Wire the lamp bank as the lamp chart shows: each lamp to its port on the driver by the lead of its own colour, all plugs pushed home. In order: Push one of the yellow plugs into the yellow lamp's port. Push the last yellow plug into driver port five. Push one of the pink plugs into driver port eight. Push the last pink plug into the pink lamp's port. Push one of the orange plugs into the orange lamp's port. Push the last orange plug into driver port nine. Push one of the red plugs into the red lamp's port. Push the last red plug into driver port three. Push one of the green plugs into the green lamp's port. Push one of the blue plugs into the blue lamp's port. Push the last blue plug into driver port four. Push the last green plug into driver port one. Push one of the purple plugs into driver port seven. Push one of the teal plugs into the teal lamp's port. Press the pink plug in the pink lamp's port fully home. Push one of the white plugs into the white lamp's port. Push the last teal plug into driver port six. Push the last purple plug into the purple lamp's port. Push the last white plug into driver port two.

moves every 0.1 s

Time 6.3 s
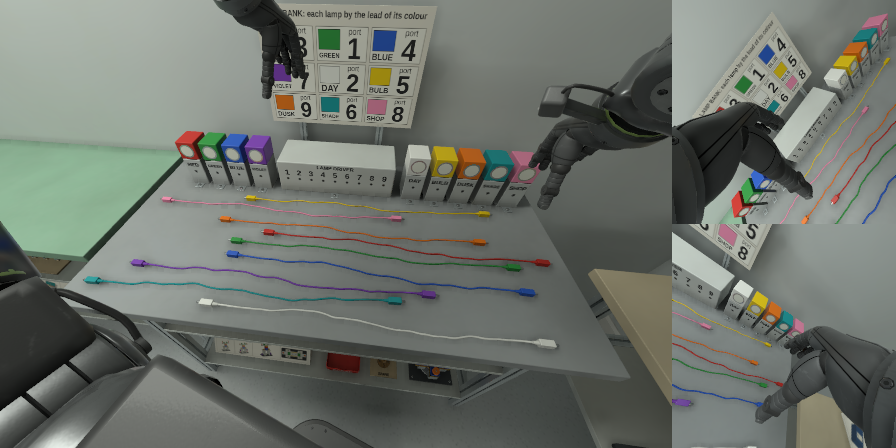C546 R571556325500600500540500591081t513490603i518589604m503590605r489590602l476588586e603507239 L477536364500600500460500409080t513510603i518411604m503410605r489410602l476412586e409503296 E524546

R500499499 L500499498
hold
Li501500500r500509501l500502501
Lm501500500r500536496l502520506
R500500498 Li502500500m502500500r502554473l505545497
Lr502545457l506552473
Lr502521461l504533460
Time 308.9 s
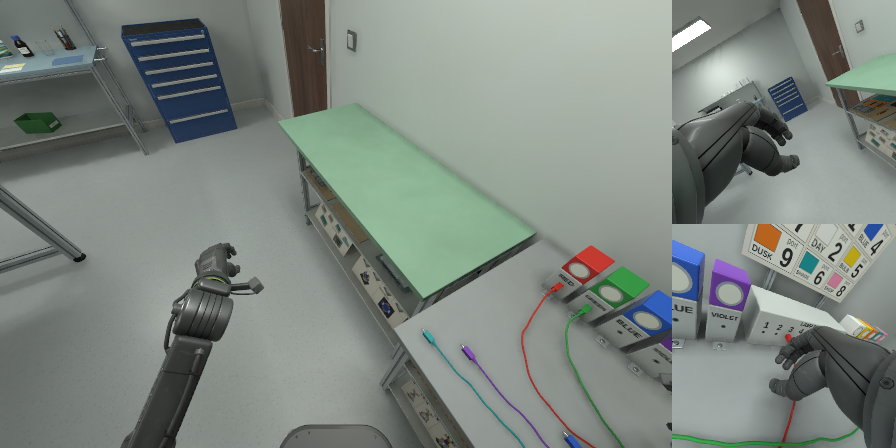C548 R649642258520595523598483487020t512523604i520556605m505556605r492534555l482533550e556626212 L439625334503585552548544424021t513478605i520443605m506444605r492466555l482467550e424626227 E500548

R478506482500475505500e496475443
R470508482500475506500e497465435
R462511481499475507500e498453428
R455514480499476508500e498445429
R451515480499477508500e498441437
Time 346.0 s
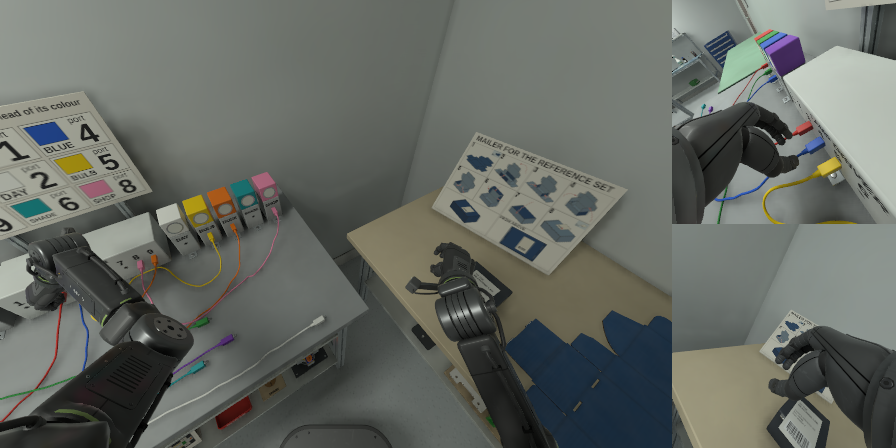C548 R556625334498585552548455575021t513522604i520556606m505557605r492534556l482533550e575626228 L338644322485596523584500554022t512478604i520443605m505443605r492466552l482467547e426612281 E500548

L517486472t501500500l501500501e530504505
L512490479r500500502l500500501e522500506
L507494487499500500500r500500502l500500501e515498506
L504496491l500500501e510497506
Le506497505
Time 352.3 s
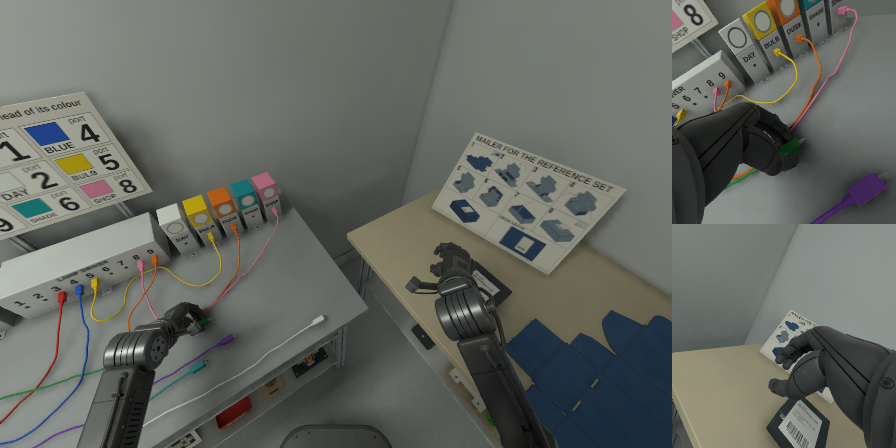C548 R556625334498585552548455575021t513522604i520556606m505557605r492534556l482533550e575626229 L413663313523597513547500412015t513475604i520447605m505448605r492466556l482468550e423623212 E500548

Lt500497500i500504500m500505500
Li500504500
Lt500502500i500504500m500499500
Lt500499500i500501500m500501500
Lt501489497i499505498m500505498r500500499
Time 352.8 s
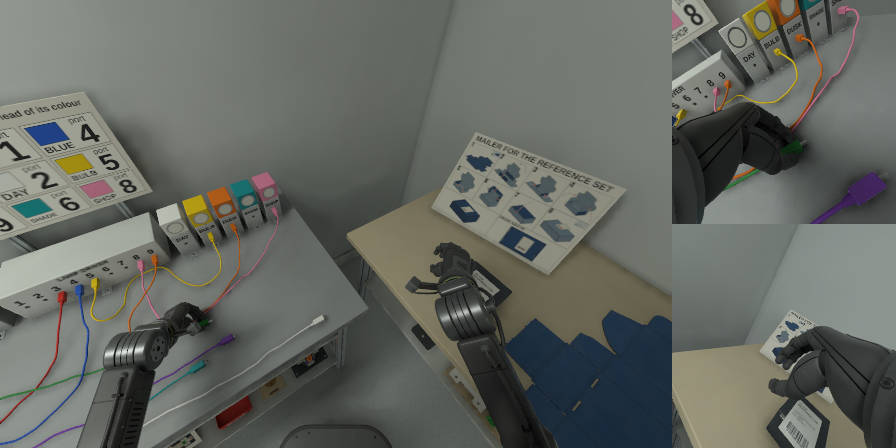C548 R556625334498585552548455575021t513522604i520556606m505557605r492534556l482533550e575626229 L413663313523597513547500412011t513475604i520451605m505451605r492466556l482468550e423623212 E500548

Lt502479493i498508496m499510496r500500497l501499498
Lt503475489i498511495m499512494
Lt503476490
Li498511496r500500498l500500498
Lt501484494i498508497m500508496r500500498
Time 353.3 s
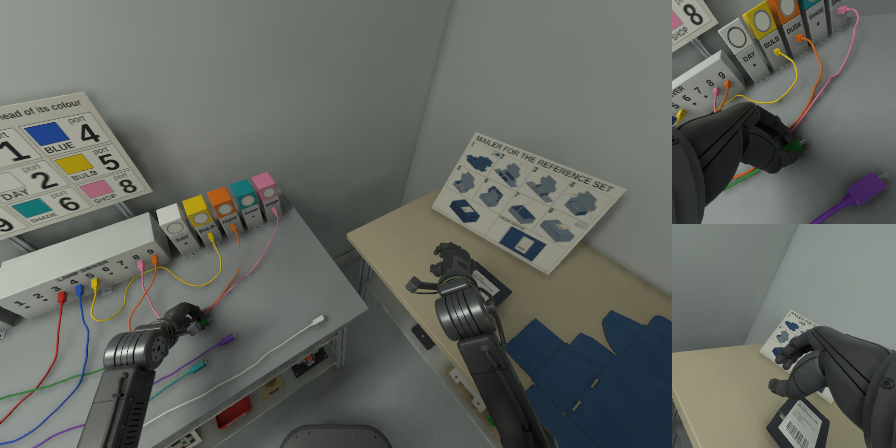C548 R556625334498585552548455575021t513522604i520556606m505557605r492534556l482533550e575626229 L413663313523597512547500412007t513472604i521452605m505452605r492466553l483467547e423623212 E500548

Lt501483494r500500498l500500498
Lr500500498l500500498
Lr500500498
L500498499
L500494499r500499498l500499498
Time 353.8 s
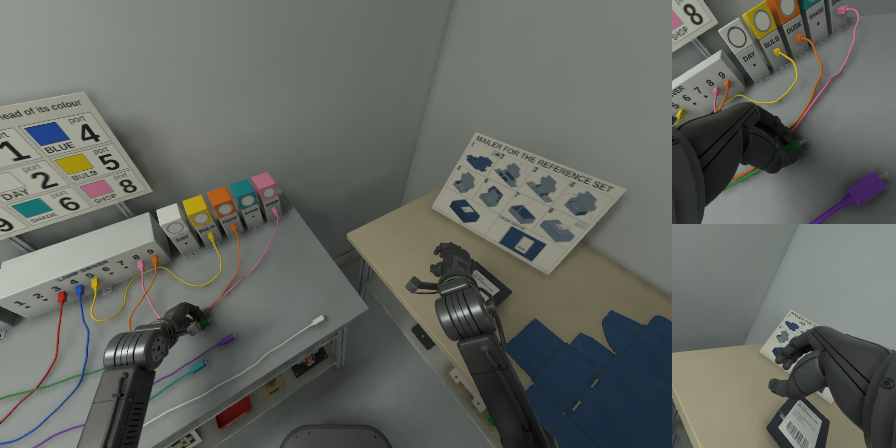C548 R556625334498585552548455575021t513522604i520556606m505557605r492534556l482533550e575626229 L413663313523597512547500412008t513472604i520452605m505452605r492466550l482467545e423623212 E500548

L502492497
L504493493
L505498491
L503505493r499499499l500499500
L502507496
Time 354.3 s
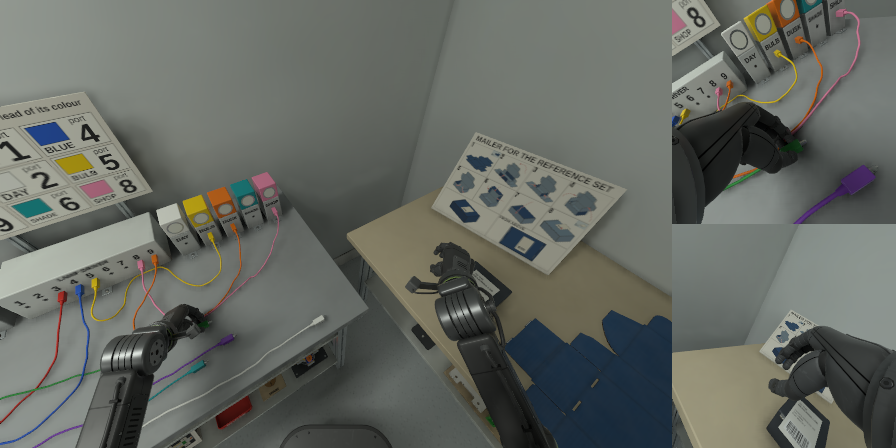C548 R556625334498585552548455575021t513522604i520556606m505557605r492534556l482533550e575626229 L414661311523597512547500412008t513472604i520452605m505452605r492465548l482466543e423622210 E500548

hold
hold
hold
hold
Lm500508497r500499499
L500500500t501488496i499504498m500505498r500500501l500500501
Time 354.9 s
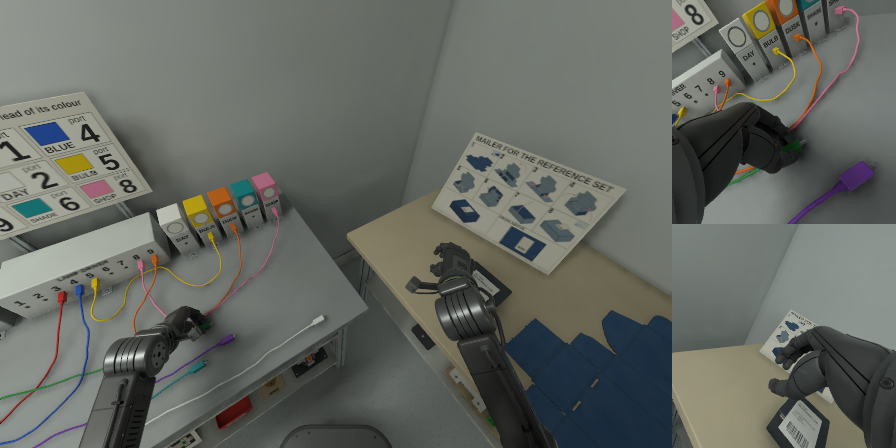C548 R556625334498585552548455575021t513522604i520556606m505557605r492534556l482533550e575626229 L414663311523597512547500412008t513472604i520452605m505452605r491464547l482465543e424622210 E500548

Lt500498499i500498500m500497500r500501505l501503503
Lt500504500i500493500m500493500l501502506
Lt500505501i500493501m500492501r500501506l500501503
Lt500506501i500494501m500493501l500500502
Lt500503500i500498500m500494501r500501503l500500501
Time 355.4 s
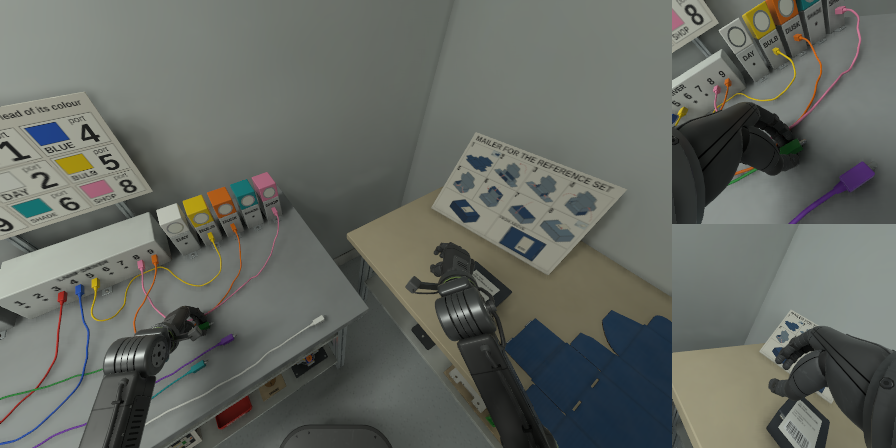C548 R556625334498585552548455575021t513522604i520556606m505557605r492534556l482533550e575626229 L414663311523597513547500412020t513478605i520444606m505445605r491466554l482467548e424622210 E500548

hold
Lm500496501l500500501
L500501499l500500501
hold
L500502498l501500501
Lt500498500i500502500m500501500
Lt500496500i500504500m500504500
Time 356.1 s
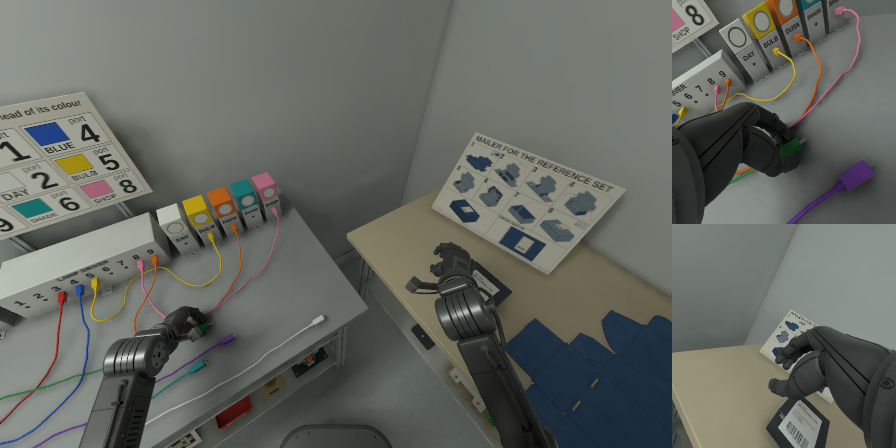C548 R556625334498585552548455575021t513522604i520556606m505557605r492534556l482533550e575626229 L414663311523597513547501412021t513477604i520445605m506442605r491467556l482467550e424622210 E500548

hold
L500501499t500497500i500504500
Lt500497500i500504500m500504500
Lt500497500i500504500
Lt500497500i500504500m500504500
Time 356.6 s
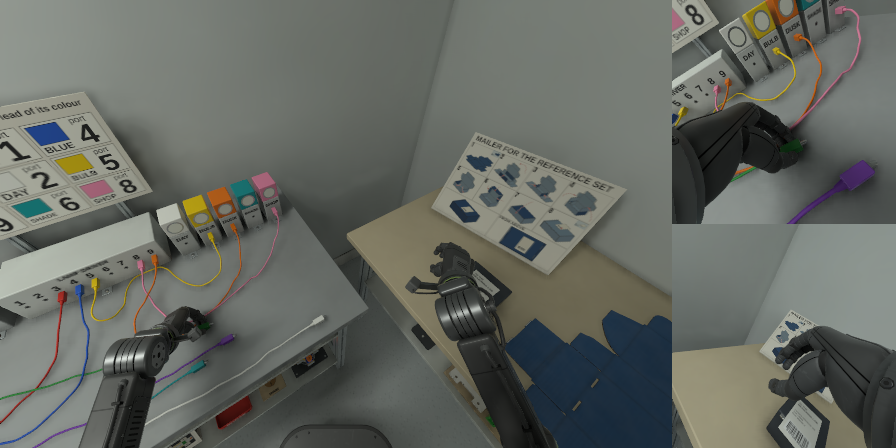C548 R556625334498585552548455575021t513522604i520556606m505557605r492534556l482533550e575626229 L414663311523597513547500412011t513473604i520450605m506448604r491467556l482467550e424622210 E500548

Lt500502500i500499500m500504501
hold
Lt500494499i499504499m499501500
Lt501484495i498509497m499504497r500500498l500500499
Lt502475490i498513495m499508495l500500498
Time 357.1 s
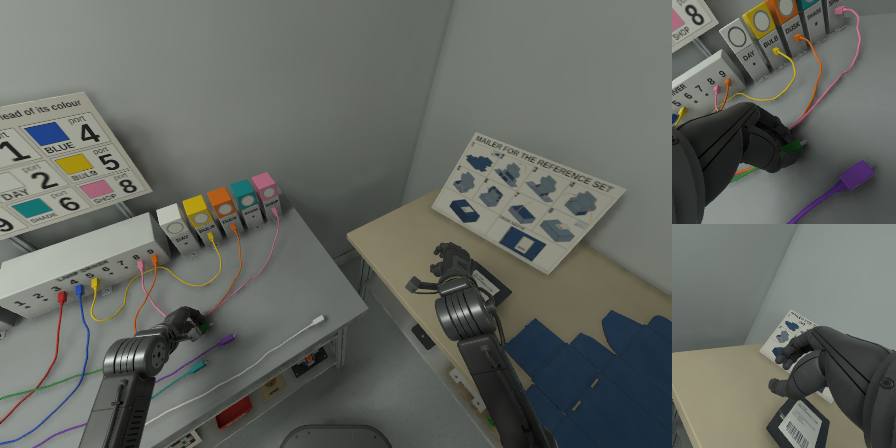C548 R556625334498585552548455575021t513522604i520556606m505557605r492534556l482533550e575626229 L414663311523597513547500412008t513472604i520451605m505450604r491467555l482467549e424622210 E500548

Lt503475489i498513495m499509495r500500497
Ll501500498
Lr500500498l501499498
Lm500509496r500500498
Lr500500498l500500498
hold
Lt503476490m499510496r500500498l500500498
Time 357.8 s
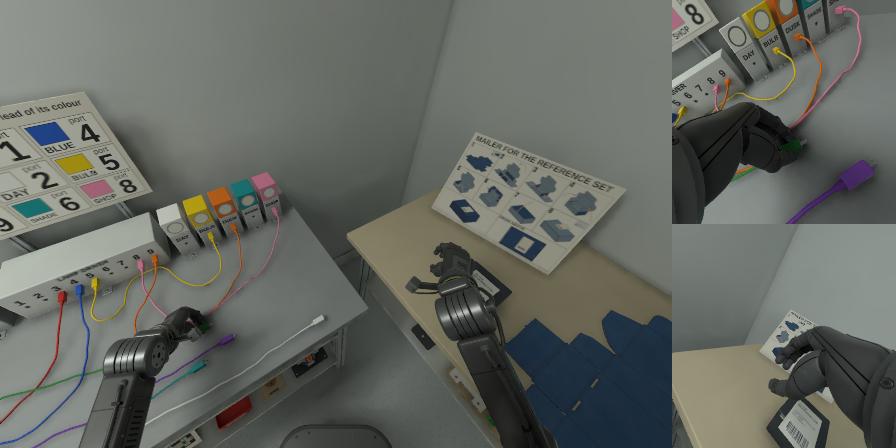C548 R556625334498585552548455575021t513522604i520556606m505557605r492534556l482533550e575626229 L414663311523597513547500412007t513471604i521452605m505450604r492467551l482467545e424622210 E500548

L501495500
L501486500
L500476500t502479491m500509496r500499498l500499499
L500469499t502483494i497510497m501507497
L500468499l500499499
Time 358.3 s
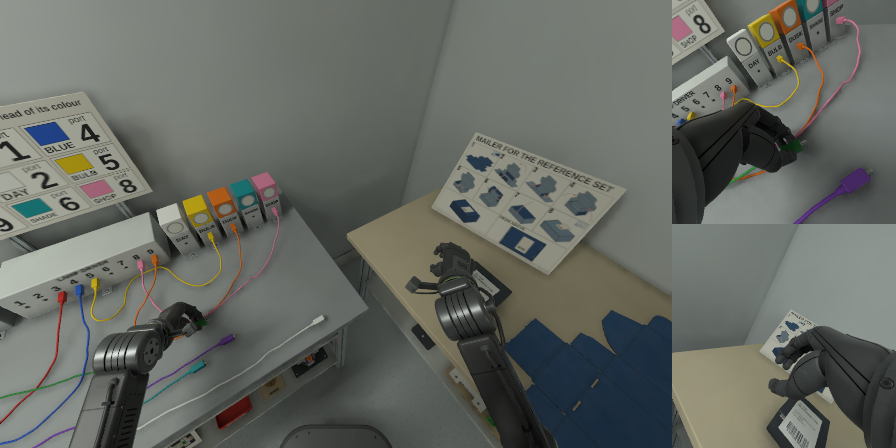C548 R556625334498585552548455575021t513522604i520556606m505557605r492534556l482533550e575626229 L414656310523597512547500412008t512471604i520451606m505450605r492466548l482466543e423622210 E500548

L500471499m500507497r500499499
L500478499t503481493i498511496m499508497
Lt502482493i498510496m499507497r500499499
Lr500499499
L501498500
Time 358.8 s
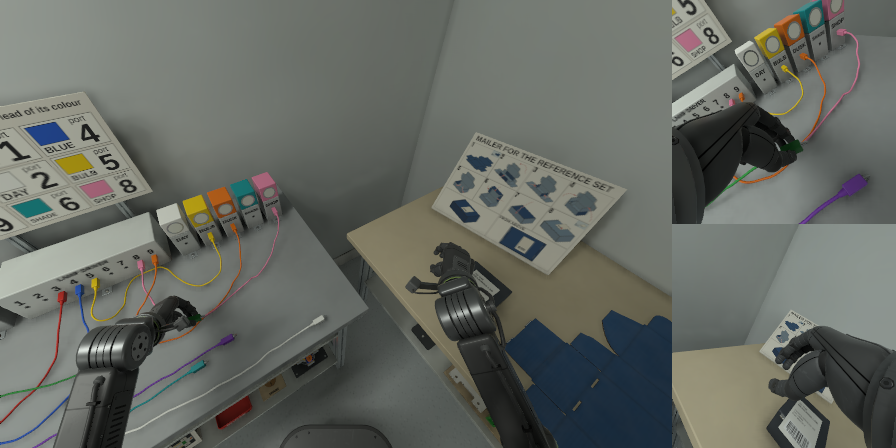C548 R556625334498585552548455575021t513522604i520556606m505557605r492534556l482533550e575626229 L414649310523597512547500412008t512471604i520452606m505450605r492465547l482465543e421621211 E500548

hold
hold
B499501499
B495507494
B487519484
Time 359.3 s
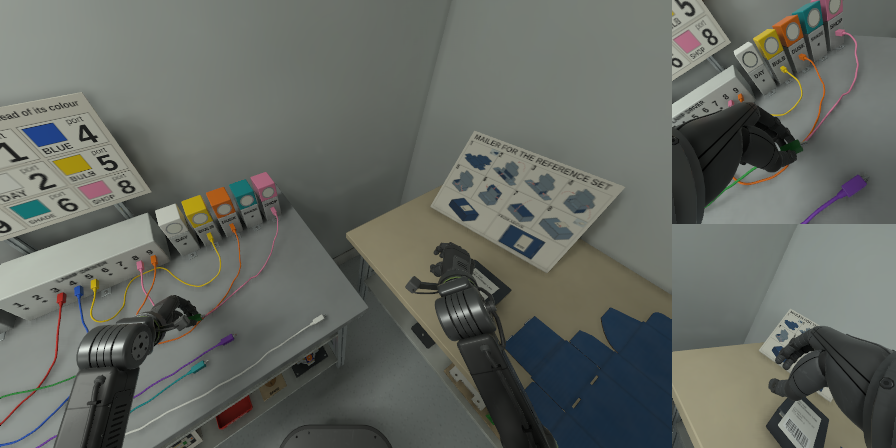C548 R555625334498585552548455576021t513522604i520556606m505557605r492534556l482533550e574625229 L414649310523597512547500412008t512471604i519451606m505450605r492464547l482465543e420621210 E500548

B479532474
B473541467
B471546464
L498500499 B472545464
B476538469
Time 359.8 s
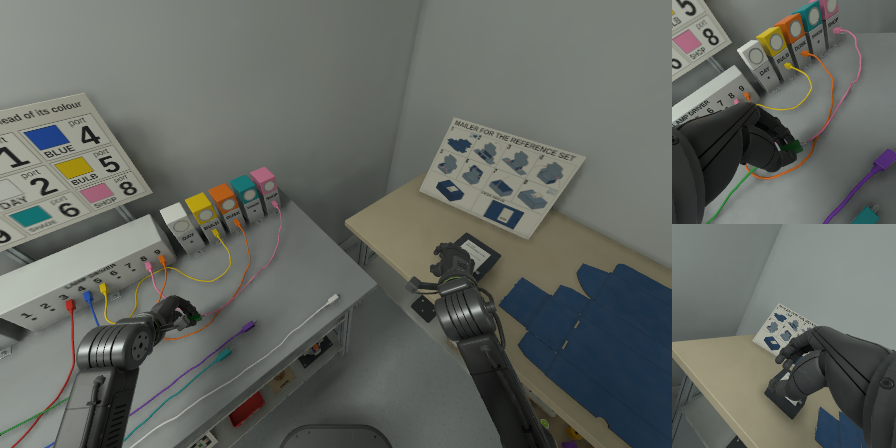C548 R556624335498585552548455575021t513522604i520556606m505557605r492534556l482533550e578626232 L415649311523596513547500412008t512471604i519451606m505450605r492464547l482465543e424621213 E500548

B483526478
B491512489
hold
hold
hold
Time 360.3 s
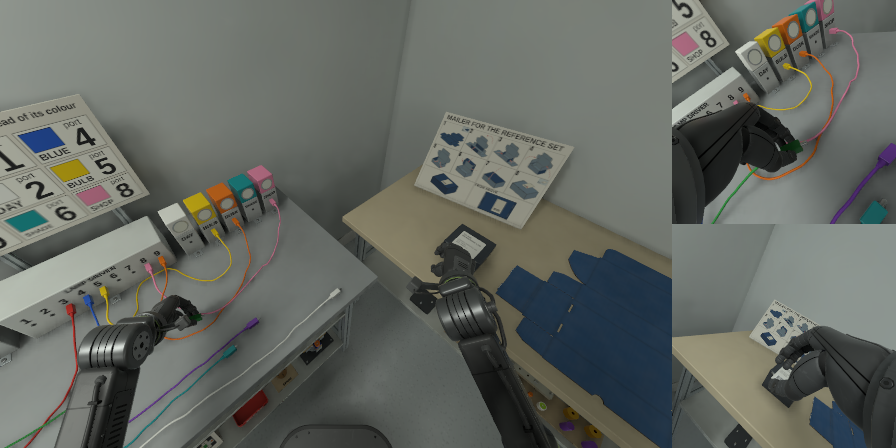C548 R556625334498585552548455576021t513522604i520556606m505557605r492534556l482533550e574625228 L414648310523597512547500412008t512471604i519451606m505450605r492464547l482465543e420621210 E500548

hold
hold
hold
hold
hold
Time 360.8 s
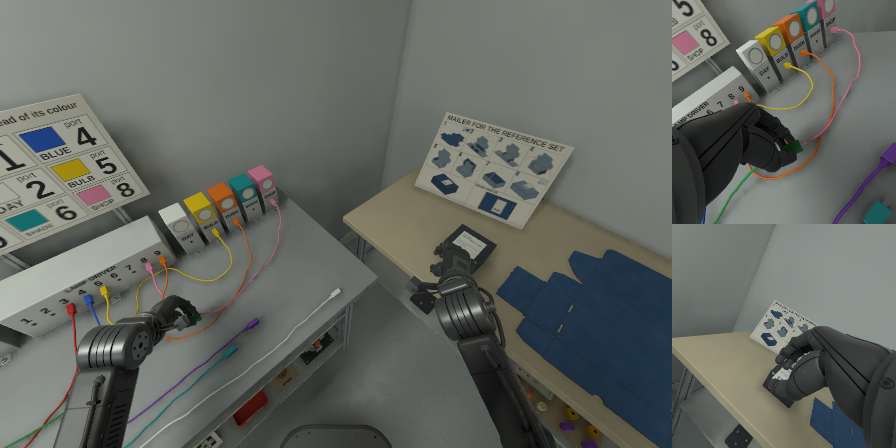C548 R556625334498585552548455575021t513522604i520556606m505557605r492534556l482533550e575626229 L414649311523596512547500412008t512471604i519452606m505450605r492464547l482465543e421621211 E500548

L491499502501495501500
L480499503502490502500
L468498506504484503500
L460498508504480504500
L455497509505478505500t503481493i499510496m499508496r500499500
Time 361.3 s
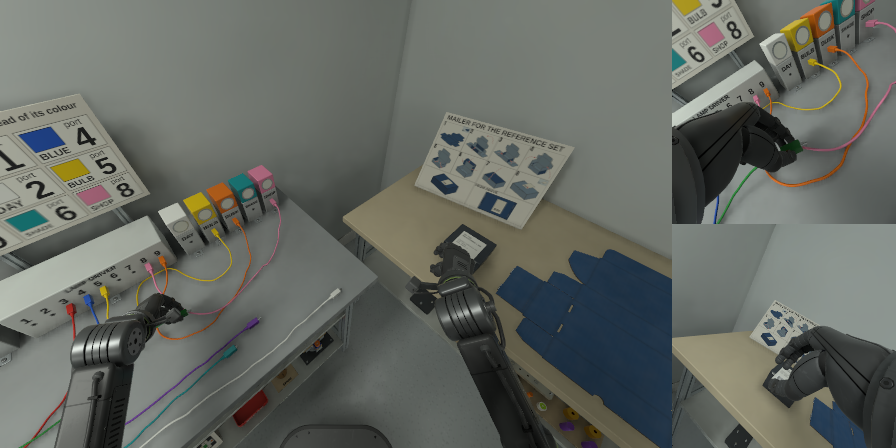C548 R556625334498585552548455575021t513522604i520556606m505557605r492534556l482533550e575626229 L403648313517597520562505422008t512471604i519452606m505450605r492464547l482465543e423623213 E500548

L453497508505477505500t503479491i499511495m499509495
L453498505505476505500t503476490i498512495m499511495e508507516
L454498502504475505500t504475489i497512495e499503513
L455498498504475505500e499503512
L457498494503475505500e502503512
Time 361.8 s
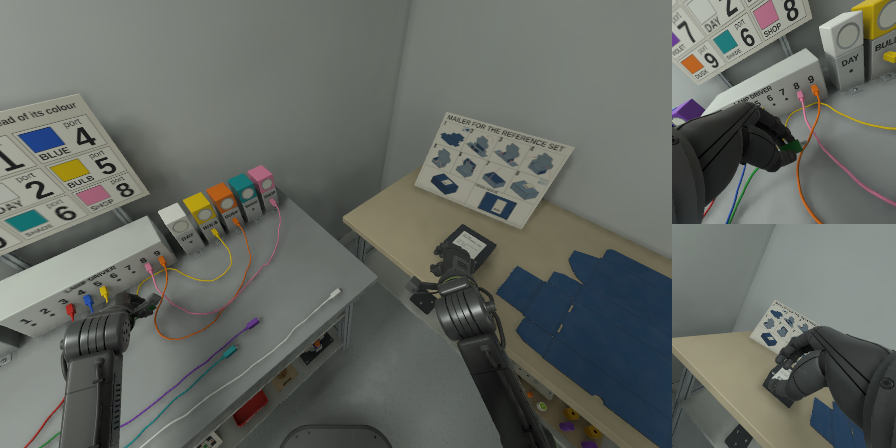C548 R556625334498585552548455575021t513522604i520556606m505557605r492534556l482533550e575626229 L384647315503596529584513447007t512471604i520452605m504450605r492464547l482465543e425625219 E500548

L458499489502475504500e499501509
L460499485502475504500e498500507
L461499482501475503500e500502508
L463499480501475503500e504504512
L464499479500475502500e505504515
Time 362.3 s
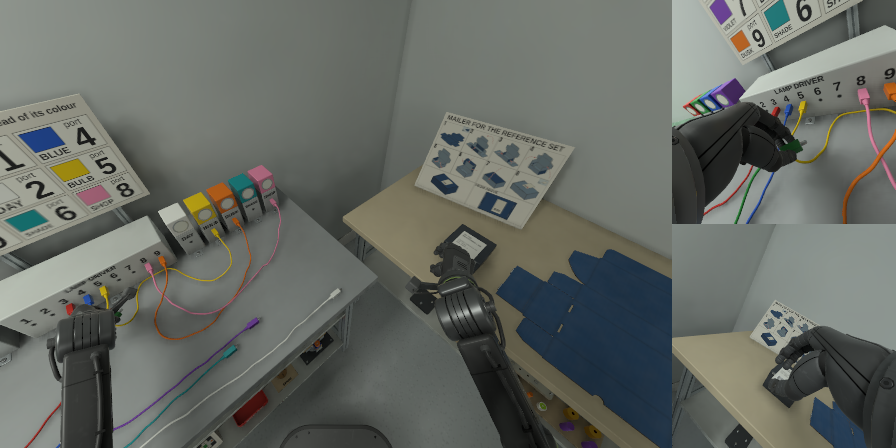C548 R556625334498585552548455575021t513522604i520556606m505557605r492534556l482533550e575626229 L367647309489595530596518479007t512471604i520451605m504450605r492464547l482465543e425626223 E500548

L465499479500474501500e505504518
L467499479500474499500e503503519
L468499478500474498500
L469499478500475498500
L469500479500475497500e501502528
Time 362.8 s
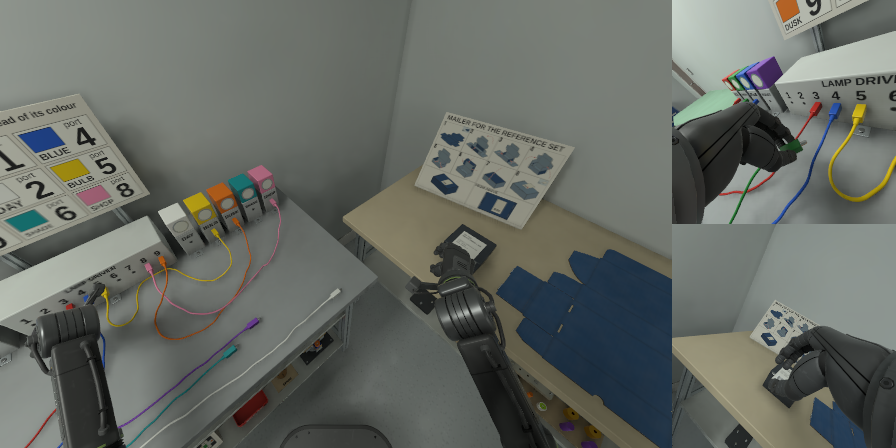C548 R556625334498585552548455575021t513522604i520556606m505557605r492534556l482533550e575626229 L353647301481595524598516514007t512471604i520451605m504450605r492464547l482465543e426627230 E500548

L470500481501475496500
L471500484501475495500t503476489i498513495e497499536
L471500487502475494500e500497544
L471500489502476494500e502494553
L472501491503476494500e502490557
